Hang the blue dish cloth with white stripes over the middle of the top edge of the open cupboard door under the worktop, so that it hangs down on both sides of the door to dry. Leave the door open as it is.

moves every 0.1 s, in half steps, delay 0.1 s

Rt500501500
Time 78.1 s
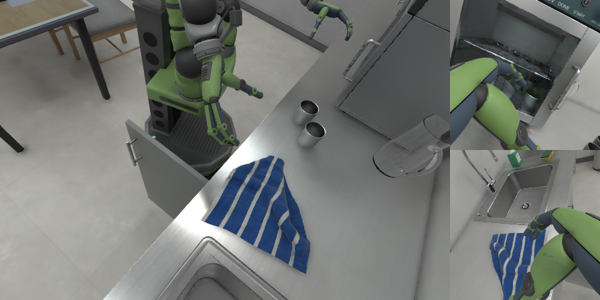C557 R529601337576562481456527414118t515472641i523610644m506610644e469549461 L623614466500546411405526514118t515527641i523390644m506390644e543549577

R497506493500498504500t500506502i500494500m500494500
R497516482500496511500t500511502i500488500m500488500
R495532465499492520500t500511504i500488500m500488500
R493546449498490529500t500511501i500488500m500488500
R491558437498486533500t500509499i500488500m500488500 L498498501
R490566431497486537500t500505498i500488500m500488500
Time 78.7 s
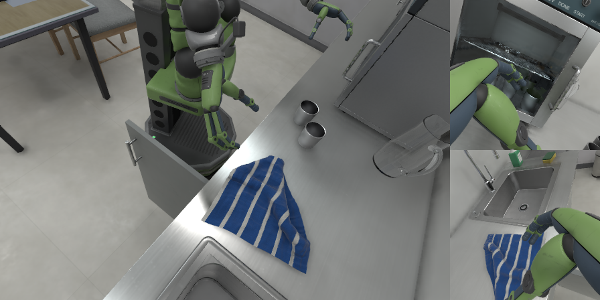C557 R528607331568571483457521412091t515488645i523593644m506594644e472546451 L623614466500546411405526514118t515527641i523390644m506390644e543549577

R491572426498484539500t500505500i500488500m500488500
R490574424497484542500t500506501i500495500m500495500
R489578423496484540500i500496500m500496500
R490584424497486537500t500507499
R490590429497488531500
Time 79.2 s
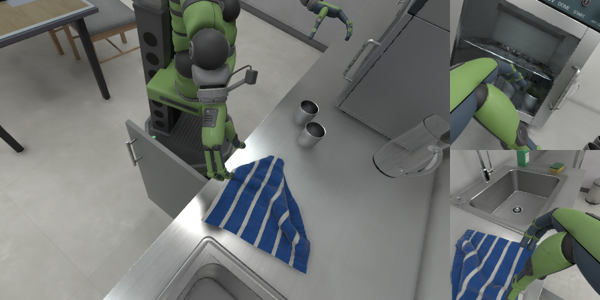C557 R524624315547588489463508407070t515496644i523580644m506581644e482543431 L623614466500546411405526514118t515527641i523390644m506390644e543549578

R491592439499492524500t500505501
R491590448498494518500t500502501i500498500m500499500
R492586456498496511500t500505501i500496499m500497499
R493576466497496508500t500501500i500499500m500499500
R494562474498498505500t500501500i500502500m500501500
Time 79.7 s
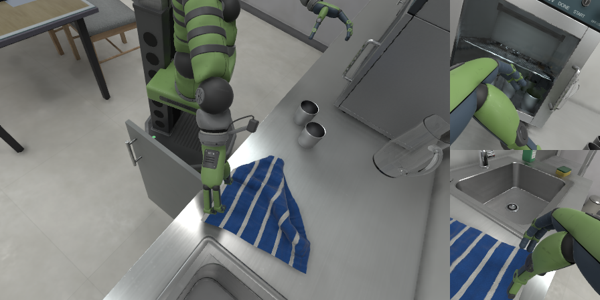C557 R522643303533594491468502405060t515502646i523577643m506578643e488545412 L623614466500546411405526514118t515527641i523390644m506390644e543549578

R496540484
hold
hold
R499500503
hold
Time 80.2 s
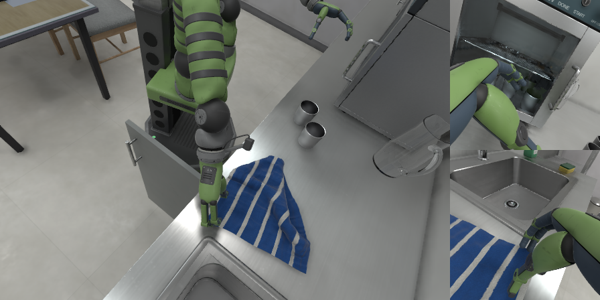C557 R522650300532594490469501405063t515502645i523579644m506580644e489546408 L623614465500546411405526514118t515527641i523390644m506390644e543549578

hold
hold
R497504503
R497508503
R497512503
R498512501
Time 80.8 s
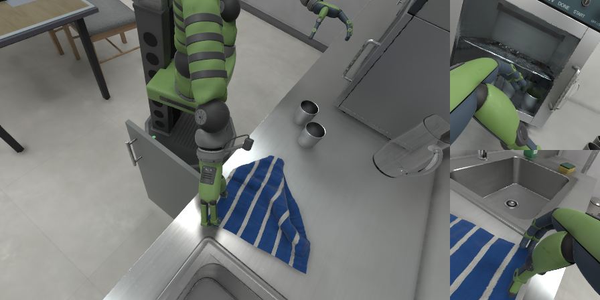C557 R521651300531594490469501405063t515502645i523579644m506580644e489546407 L623614466500546411405526514118t515527641i523390644m506390644e543549578

R498514501
R500514500
R499514503
R501512502
R499512503
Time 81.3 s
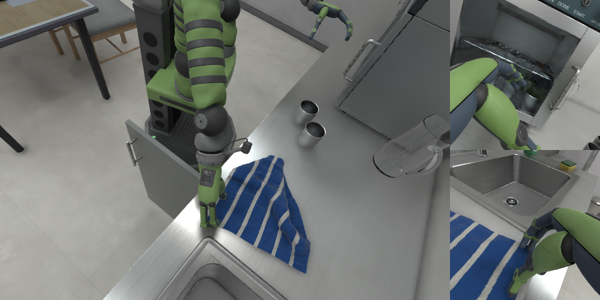C557 R521655300532594490469501405063t515502645i523579644m506580643e490547406 L623614465500546411405526514118t515527641i523390644m506390644e543549578

R499514503
R499496503
R499496503
Rt499500500m499501502
hold
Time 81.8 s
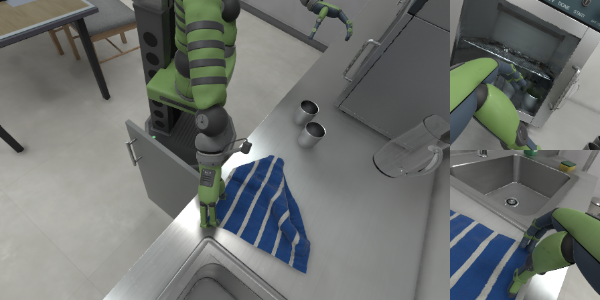C557 R521655301531594490469500405063t515502645i523579644m506580643e490547406 L623614466500546411405526514118t515527641i523390644m506390644e543549578

Rm500500501
Rm500500501
R499500503t500504500i500495500m500495500
R500500506
R503500507t500505501i500495500m500495500
R504500509t500505500i500495500m500495500
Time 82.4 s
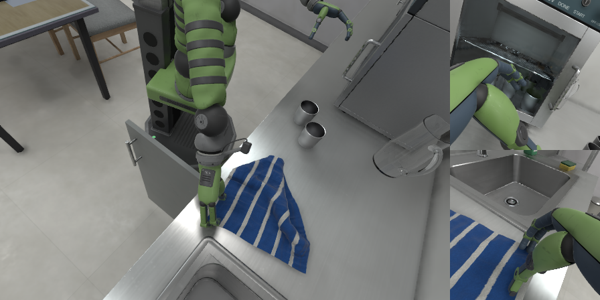C557 R521655301531594490468500405054t515506646i523575644m506576644e491547406 L623614465500546411405526514118t515527641i523390644m506390644e543549578

R504500509t500505500i500495500m500495500
R502500510t500505500i500495500m500495500
R502500510t500505500i500495500m500495500
R502500510t500505500i500495500m500495500
R502500510t500505500i500495500m500495500
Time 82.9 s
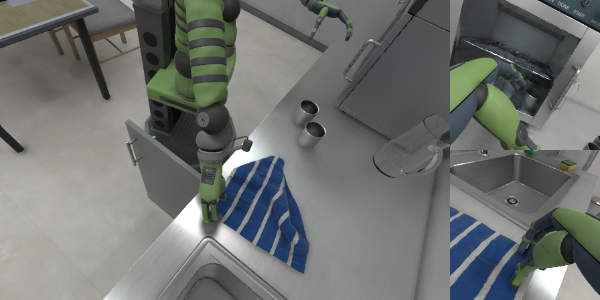C557 R522655302531594490468500405037t515515646i523567644m506568643e491546408 L623614466500546411405526514118t515527641i523390644m506390644e543549578

R502500510t500505500i500495500m500496500
R501498508t500505500i500495500m500496500
R501498508t500505500i500495500m500496501
R501498508t500505500i500495500m500496501
R502500510t500505500i500495500m500495500
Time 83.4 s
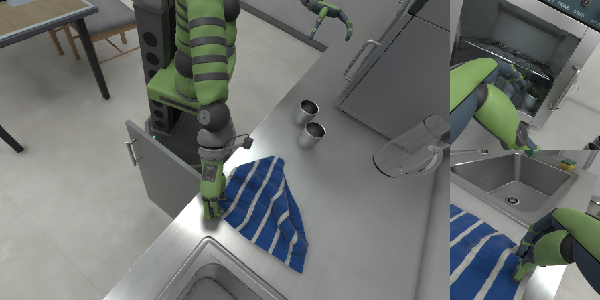C557 R523655304531594490469501405022t515523647i523559644m506561644e492546409 L623614466500546411405526514118t515527641i523390644m506390644e543549578

R502500510t500505500i500495500m500495500
R502500510t500505500i500495500m500495500
R502500510i500495500m500495500
R502500510t499504499i500495500m500495500
R501500508i500495500m500495500
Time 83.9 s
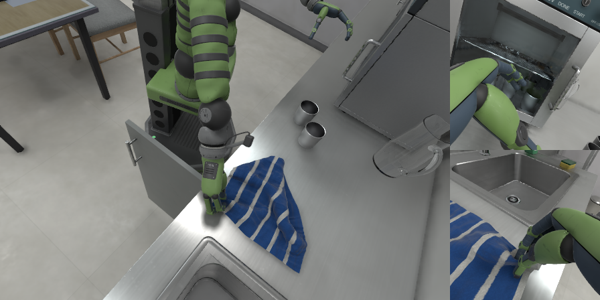C557 R523655306531594490468501405007t515530647i523551644m506552643e493546410 L623614466500546411405526514118t515527641i523390644m506390644e543549578

R501498508t500504500i500495500m500496501
R501498508t500505500i500494500m500496501
R502500510i500494499m500495500
R501500508t500499500i499494499m500494500
Ri499497499m500494500
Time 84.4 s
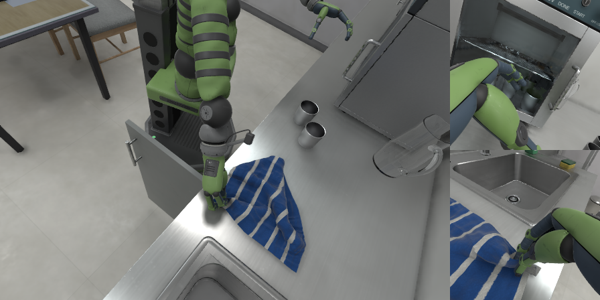C557 R524655307531594490468500405000t515531646i525545645m507547644e494545412 L623614466500546411405526514118t515527641i523390644m506390644e543549578

Rt500504500i498495498m499498499
Rt501513499i497492495m499498497
Rt502521498i496488493m499496496
Rt502523498i496487493m500494496
R501500502t501515499i497489495m500495498
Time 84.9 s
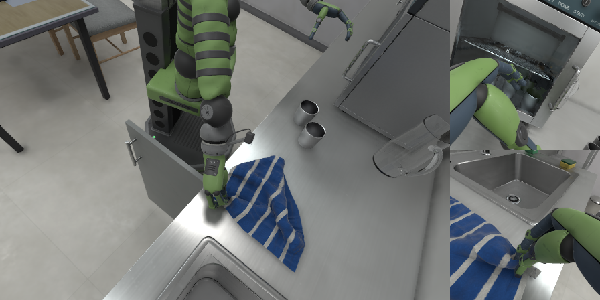C557 R524655308531594490468501405000t514531646i524544644m506546644e494545412 L623614466500546411405526514118t515527641i523390644m506390644e543549578

Rt501513499i497491496m500496498
Rt501511499i497492496m500497498
Rt501513499i497491496m500496498
R498496501t501516499i496489495m500495498
R500484504498498501500t501519498i496488494m499494497
R502468506497496503500t502521498i496487493
R504444511493492505500t501514499i497490495m499496497
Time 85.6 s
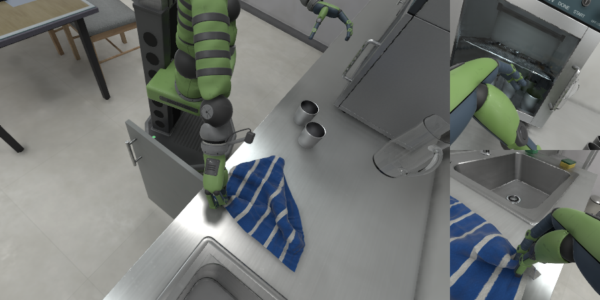C557 R524654308531594490469500405000t514531646i524544645m506546644e493545414 L623614465500546411405526514118t515527641i523390644m506390644e543549578

R508424514491490505500t501510500i497493497m500497499
R512402519489486504500i497493497
R513388523487484505500
R515378527486480508500m500496498
R516374530484480508500
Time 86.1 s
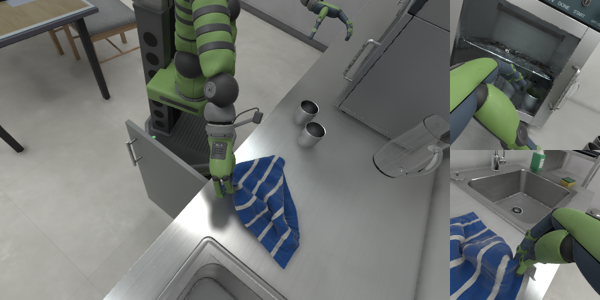C557 R526636311529595486478492403000t514532646i524544645m506546644e486543427 L623614466500546411405526514118t515527641i523390644m506390644e543549578

R520374535482480509500
R523376538482478509500
R525378542482478509500
R525378544480476510500
R527380548480476510500
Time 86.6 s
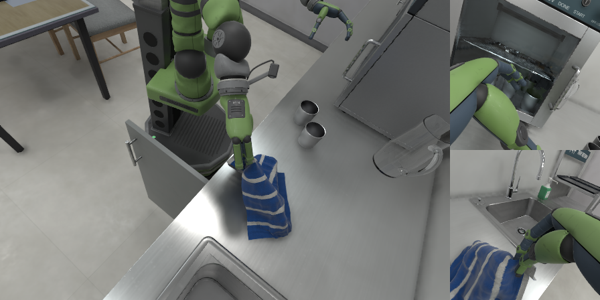C557 R531610318525594478494479403000t514532646i524544645m506546644e477544442 L623614466500546411405526514118t515527641i523390644m506390644e543549578

R530380551478474510500
R531382552478474510500
R533382554478474510500
R533384554478474510500
R532388554481474512500
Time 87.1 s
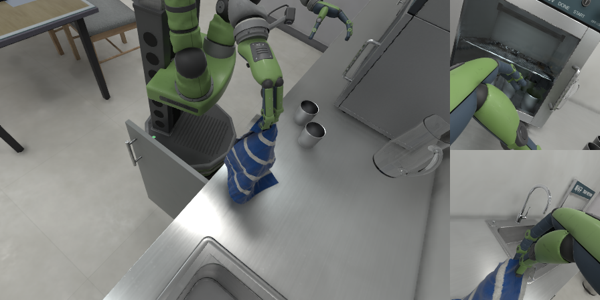C557 R537585328523592467514464408000t514532646i524544645m506546644e468547451 L623614466500546411405526514118t515527641i523390644m506390644e543549578

R528400549482476509500
R525414542484480508500
R519434531487486505500
R513450523491490504500
R507470512494494502500
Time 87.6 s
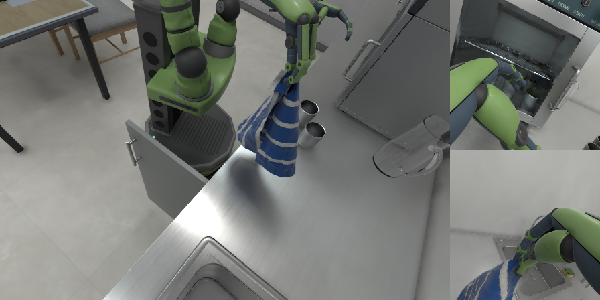C557 R543566337522589460530454416000t514532646i524544645m506546644e462549453 L623614466500546411405526514118t515527641i523390644m506390644e543549578

hold
hold
hold
hold
hold
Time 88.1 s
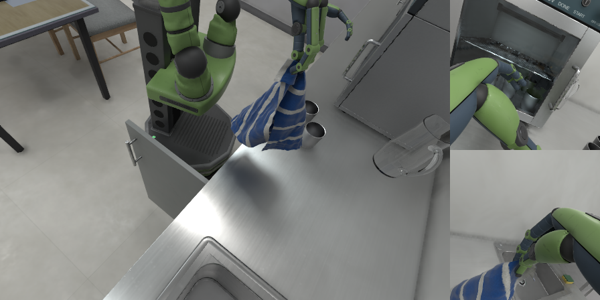C557 R543564338522588459532453417000t514532646i524544645m506546644e461549452 L623614466500546411405526514118t515527641i523390644m506390644e543549578

hold
hold
hold
hold
hold
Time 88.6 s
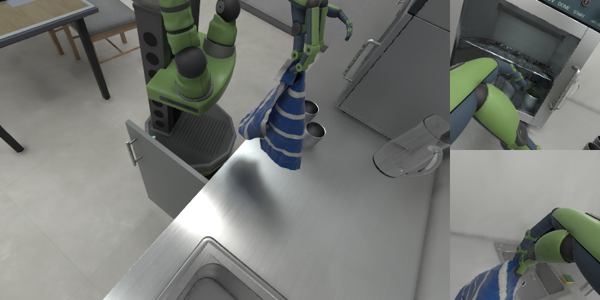C557 R543564338522588459532453417000t514532646i524544645m506546644e461549452 L623614466500546411405526514118t515527641i523390644m506390644e543549578

hold
hold
hold
hold
hold
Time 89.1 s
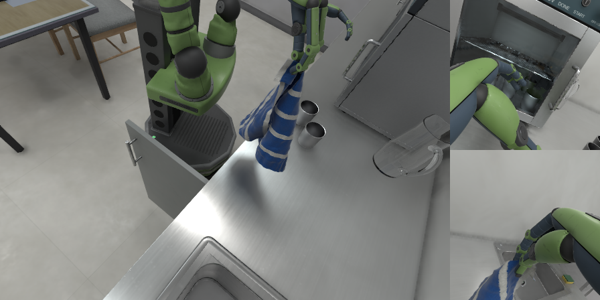C557 R543564338522588459532453417000t514532646i524544645m506546644e461549452 L623614466500546411405526514118t515527641i523390644m506390644e543549578

hold
hold
hold
hold
hold
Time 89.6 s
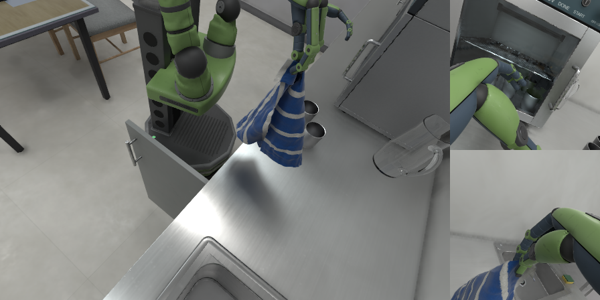C557 R543564338522588459532453417000t514532646i524544645m506546644e461549452 L623614466500546411405526514118t515527641i523390644m506390644e543549578

hold
hold
hold
hold
hold
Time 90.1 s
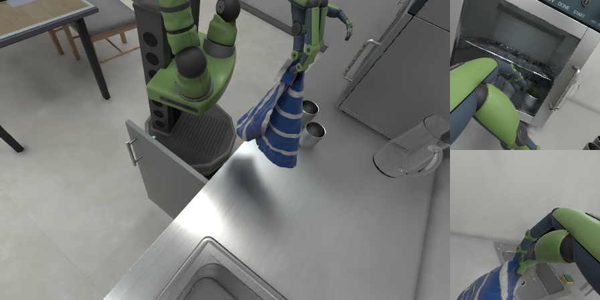C557 R543564338522588459532453417000t514532646i524544645m506546644e461549452 L623614466500546411405526514118t515527641i523390644m506390644e543549578

hold
hold
hold
hold
hold
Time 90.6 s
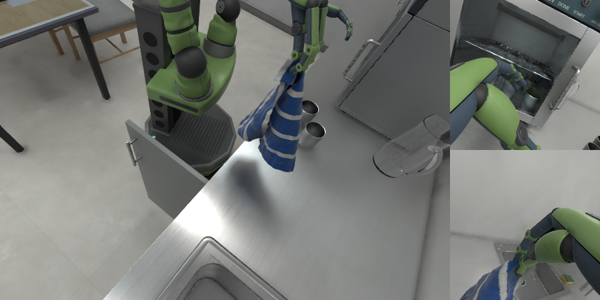C557 R543564338522588459532453417000t514532646i524544645m506546644e461549452 L623614466500546411405526514118t515527641i523390644m506390644e543549578

hold
hold
hold
hold
hold
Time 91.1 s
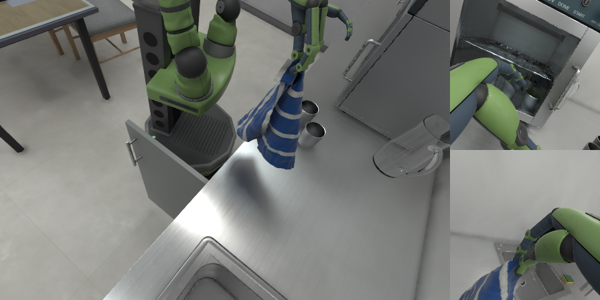C557 R543564338522588459532453417000t514532646i524544645m506546644e461549452 L623614466500546411405526514118t515527641i523390644m506390644e543549578

hold
hold
hold
hold
hold
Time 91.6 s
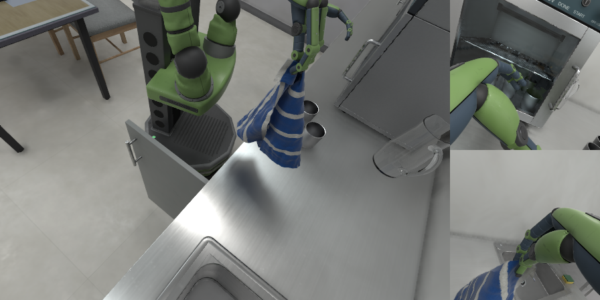C557 R543564338522588459532453417000t514532646i524544645m506546644e461549452 L623614466500546411405526514118t515527641i523390644m506390644e543549578

hold
hold
hold
hold
hold
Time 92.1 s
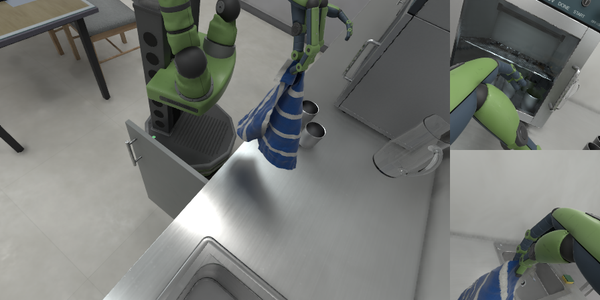C557 R543564338522588459532453417000t514532646i524544645m506546644e461549452 L623614466500546411405526514118t515527641i523390644m506390644e543549578

hold
hold
hold
hold
hold
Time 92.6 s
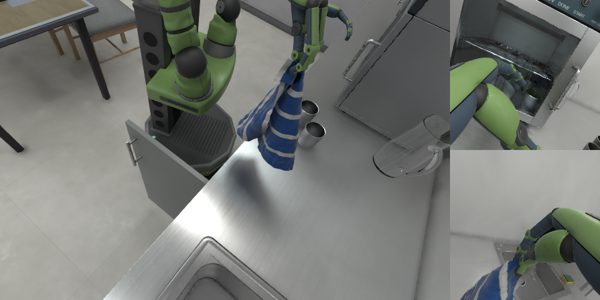C557 R543564338522588459532453417000t514532646i524544645m506546644e461549452 L623614466500546411405526514118t515527641i523390644m506390644e543549578

hold
hold
hold
hold
hold
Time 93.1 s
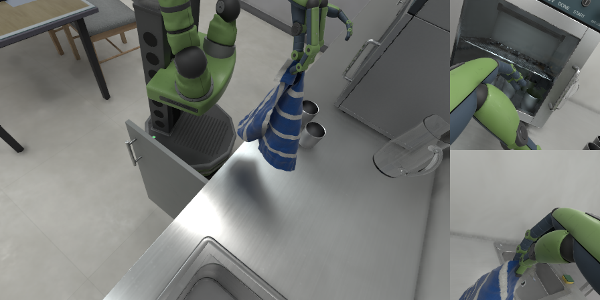C557 R543564338522588459532453417000t514532646i524544645m506546644e461549452 L623614466500546411405526514118t515527641i523390644m506390644e543549578

hold
hold
hold
hold
hold
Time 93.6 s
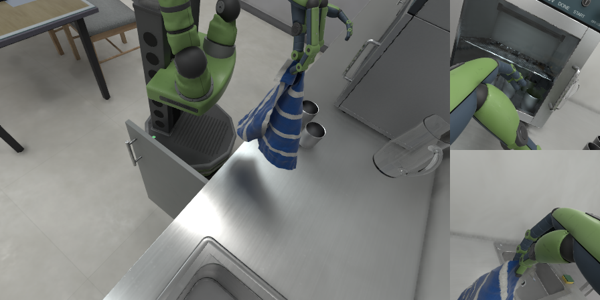C557 R543564338522588459532453417000t514532646i524544645m506546644e461549452 L623614466500546411405526514118t515527641i523390644m506390644e543549578

hold
hold
hold
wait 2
Re490502491
Re483502483
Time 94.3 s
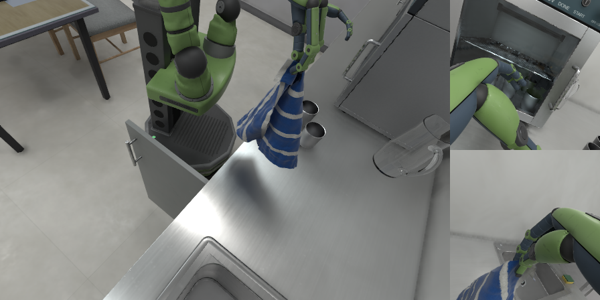C557 R543564338522588459532453417000t514532646i524544645m506546644e461549452 L623614466500546411405526514118t515527641i523390644m506390644e543549578

Re476504477
R496500501
R485502510501500502500e474508495
R470504522
R452508538500500506500
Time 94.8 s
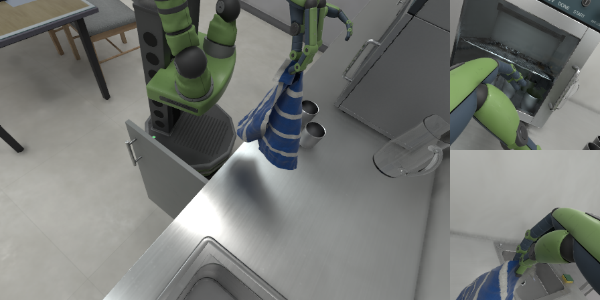C557 R542564339522588459532454417000t514532646i524544645m506546644e456550450 L623614466500546411405526514118t515527641i523390644m506390644e543549578

R434510551500502506500
R419516563501502508500
R409516569502504510500
R404522573502504510500
R403528572502502512500t502512499i497491496m500495497e431560561
